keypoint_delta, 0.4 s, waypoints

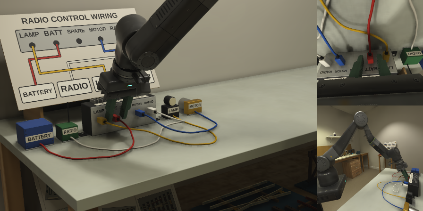R -111 304 1092, -26 89 38, -83 0 -56, 30. Camera 355, -1 25 97, 100 2 0

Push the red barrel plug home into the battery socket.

R530425455
